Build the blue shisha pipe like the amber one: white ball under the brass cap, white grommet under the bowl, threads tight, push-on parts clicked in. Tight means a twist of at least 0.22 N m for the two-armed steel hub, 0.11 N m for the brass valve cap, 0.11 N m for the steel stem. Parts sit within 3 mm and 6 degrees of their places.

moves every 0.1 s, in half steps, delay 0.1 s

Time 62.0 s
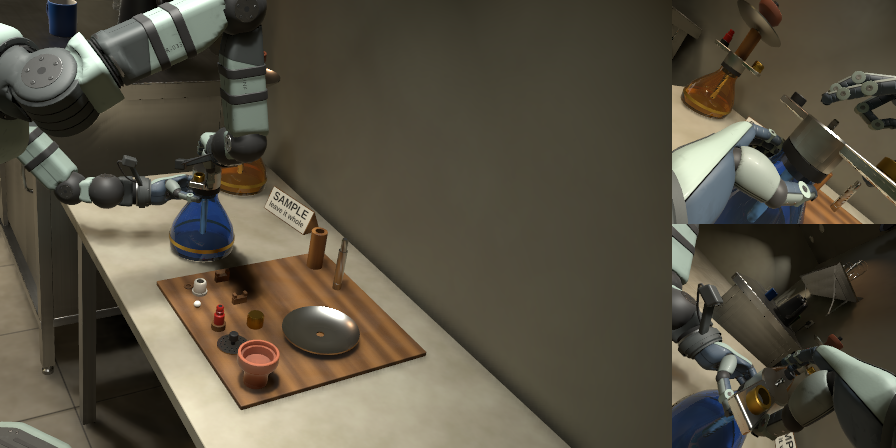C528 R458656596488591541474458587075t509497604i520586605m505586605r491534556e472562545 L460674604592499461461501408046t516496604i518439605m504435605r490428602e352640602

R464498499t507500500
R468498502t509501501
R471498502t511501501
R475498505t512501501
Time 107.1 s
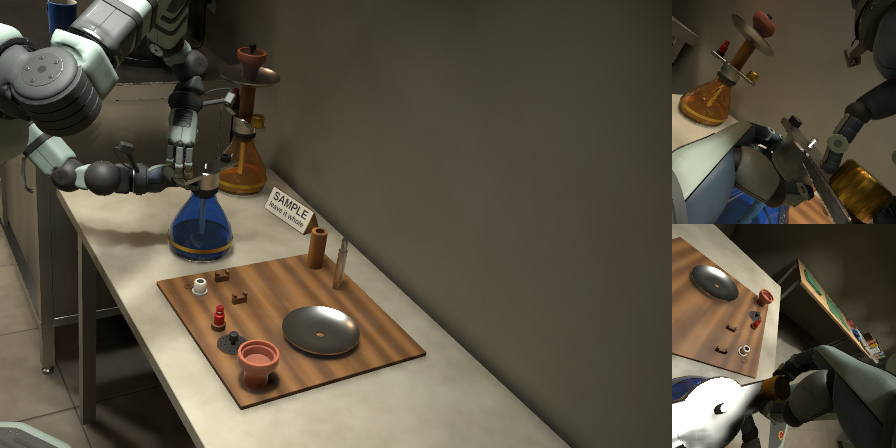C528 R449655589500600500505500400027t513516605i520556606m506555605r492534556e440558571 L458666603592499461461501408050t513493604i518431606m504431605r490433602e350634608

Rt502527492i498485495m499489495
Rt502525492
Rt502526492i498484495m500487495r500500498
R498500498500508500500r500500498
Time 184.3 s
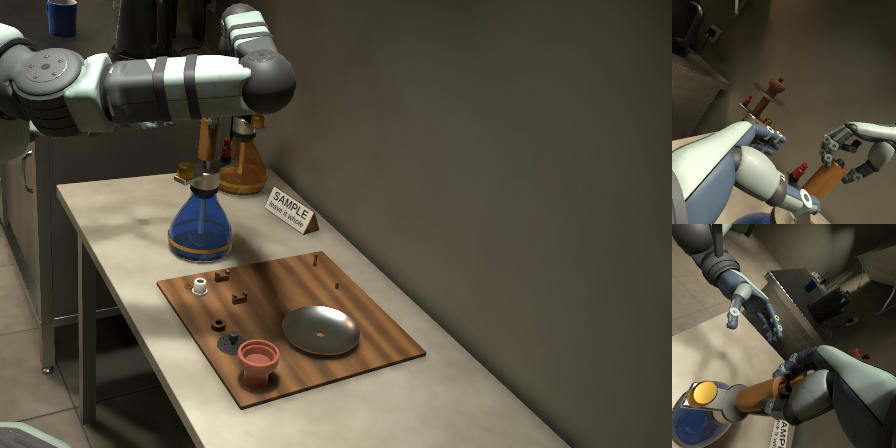C528 R457634602501600502455498589024t513519604i520554605m505557605r491536547e487581515 L435637608597501477477500403076t512505604i518417605m503416605r490417602e330617624

R498520498
R498506500
hold
hold
R498500500
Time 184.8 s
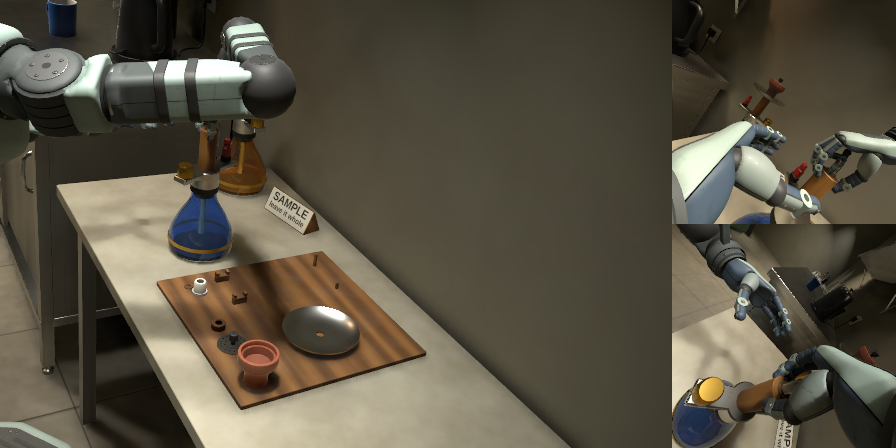C528 R457638602501600502455498589024t513519604i520555605m505557605r491536547e487583515 L435637608597500477477500403076t512505604i518417605m503416605r490417602e330617624

hold
Rt500515496i499495499m500490496
Rt500508498i499498499m500495498
R498500500500504500500t500499500i501500500m500500501
Ri500501500m500501500
R498500498500498500500i500501500m500501500
R498494498t500499500i500502500m500501500
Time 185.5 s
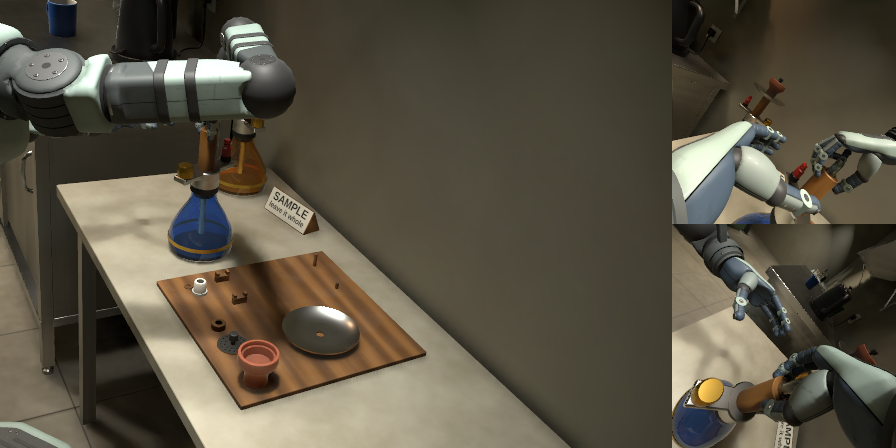C528 R457638602501600502456498590027t513517605i520555605m505559606r491536547e487583515 L435637608597500477477500403076t512505604i518417605m503416605r490417602e330617624

R496486498m500501500
R496472499t500495500i500506500m500505500
R496456499t500493500i500510500m500508499r500499504
R501444494500502500500t500491500i500512500m500510499
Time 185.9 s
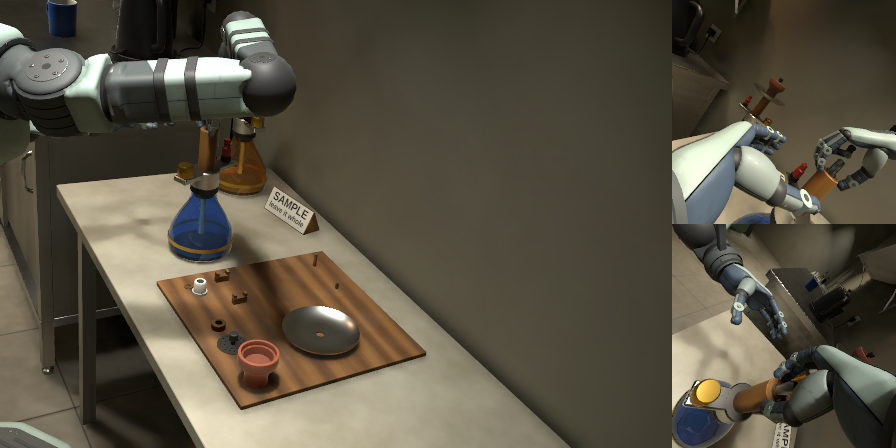C528 R457635602500600502455498589033t513515605i520560605m505562606r491536547e487582515 L435637608597500477477500403076t512505604i518417605m503416605r490417602e330617624

R508434487498508500500t500494500i500509500r501499504e497484496
R520442470496524499500t500497500m500504500r501499504e498492482
R534456452494544497500r500499504
R548480436494564499500t500506500i500495500m500496500r500499504
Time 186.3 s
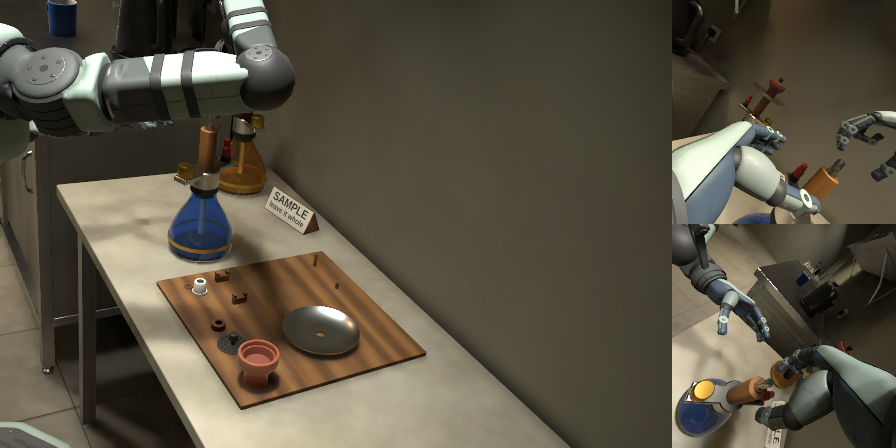C528 R461622598501600500467500594050t512508605i520570605m505570605r492535552e486579512 L435637608597500477477500403076t512505604i518417605m503416605r490417602e330617624

R556506426492578499500t500510500i500491500m500492500
R553520430490576499500t500512500i500489500m500489500
R541522449492560501500t500503500i499499500m500499500
R531522460494550501500t501509498i499496499m500496499r500500498e498504482
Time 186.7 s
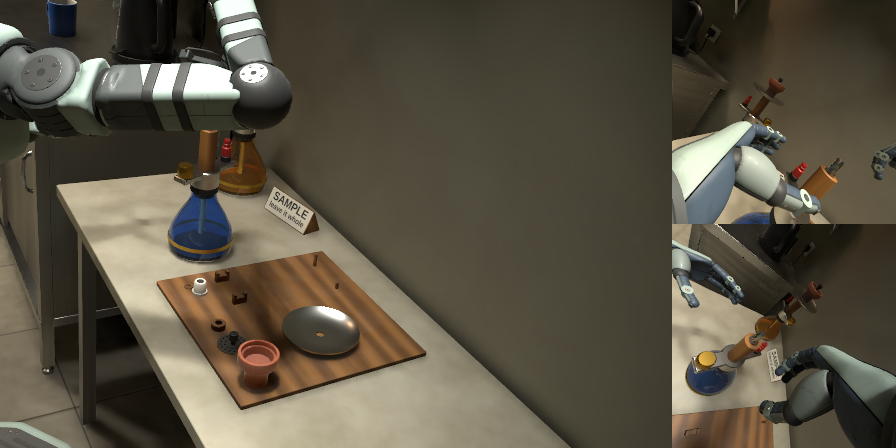C528 R473624583499600495520505598031t512517605i520561605m505562605r492534555e486582502 L435637608597500477477500403076t512505604i518417605m503416605r490417602e330617624

R529522461494546501500t500501500i500498500m500498500r500500501e496496481
R529522461496546501500t500501500i500499500m500499500r500500501e492484481
R529524459496548501500t500507499i500496500m500496500r500500499e491474479
R532526456496550501500t500501500i500499500m500498500r500501500e490474483
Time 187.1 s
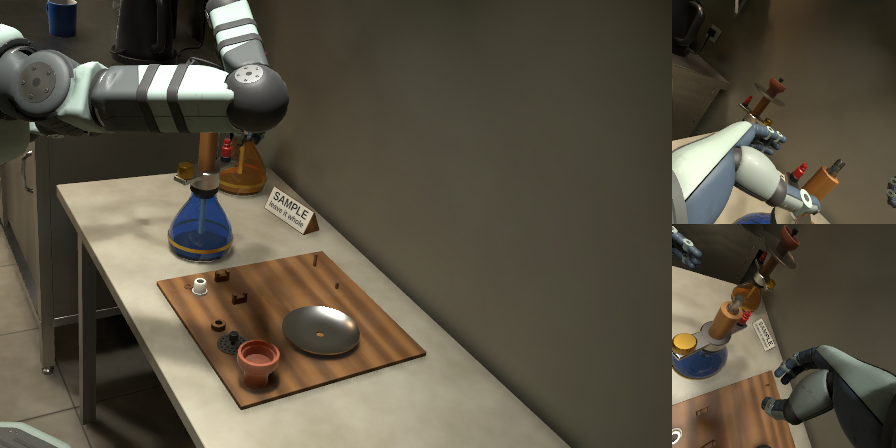C528 R480629575495600492552509585028t513520604i520560605m505561605r492534556e485582497 L435637608597500477477500403076t512505604i518417605m503416605r490417602e330617624

R534530456494552503500t500506499i500497500m500497500r500500499e491474489
R527526465496544503500t500497501i500501501m500500501r500500501e492476497
R512514483498524502500i500501500
R501502494t500496501i500501500m500501500
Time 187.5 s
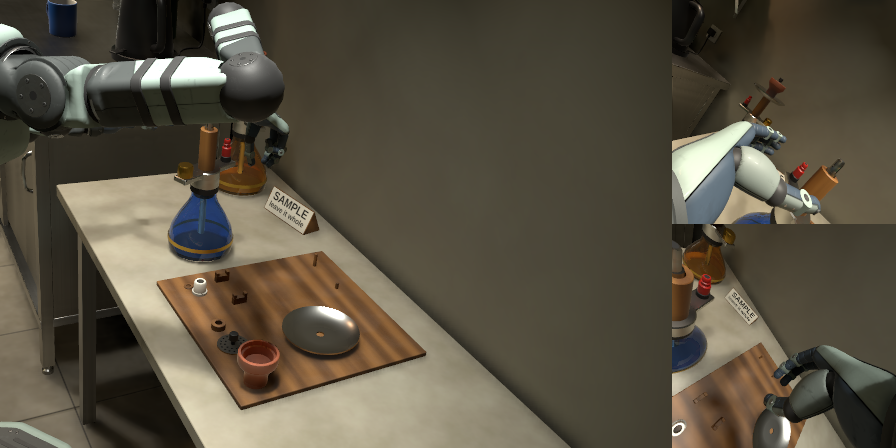C528 R487635567490599492577513562022t513523604i520558605m505558605r492534555e483577494 L435637608597500477477500403076t512505604i518417605m503416605r490417602e330617624

hold
Rt500499500
hold
R501502496498504500500
R507508491498512500500
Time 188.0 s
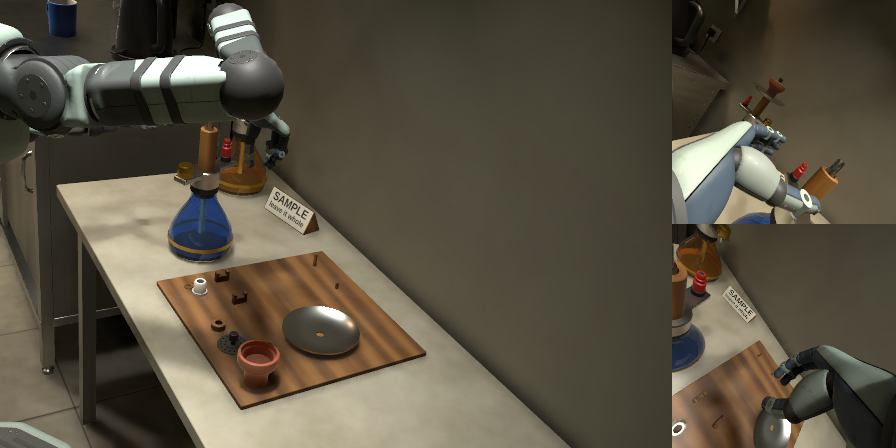C528 R487635567490599491578513561026t513520605i520559605m505559605r492534555e483576494 L435637608597500477477500403076t512505604i518417605m503416605r490417602e330617624

R505506493500512500500
R501502496
hold
hold
hold
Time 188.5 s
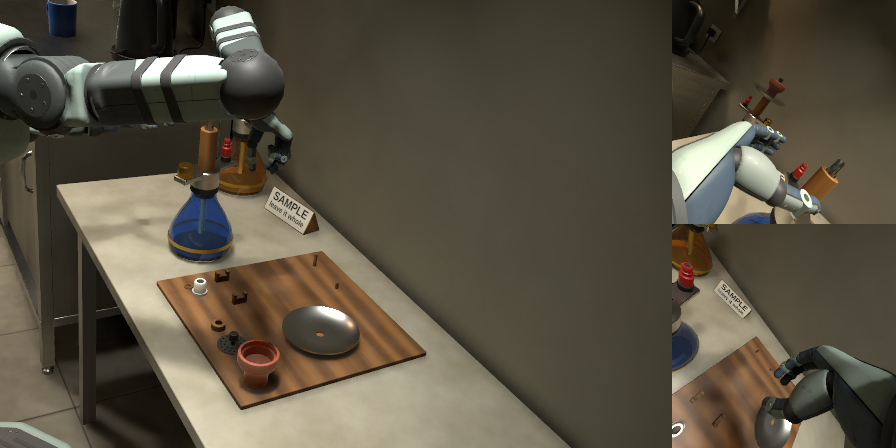C528 R488636566489599492581514556026t513520605i520559605m505559605r492534555e483576495 L435637608597500477477500403076t512505604i518417605m503416605r490417602e330617624

R505506489498514502500
R507508489
R503502494500506500500
hold
